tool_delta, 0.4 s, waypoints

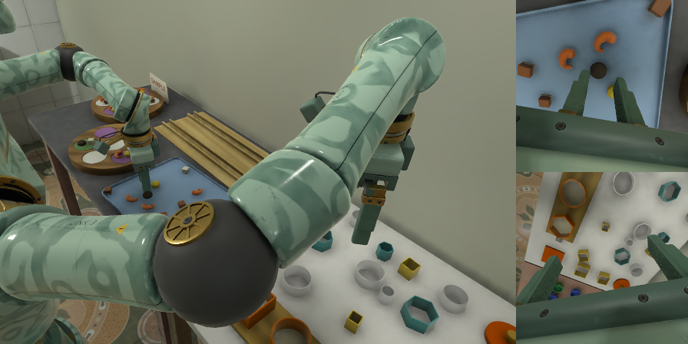R 158 339 392, 0 100 0, 13 0 99, 110. L -259 584 735, 0 100 0, -41 0 91, 31. Base. Camera 634, 3 59 81, 100 -5 0

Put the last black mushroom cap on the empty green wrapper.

R501500500 L500496506501500500500 B500500500
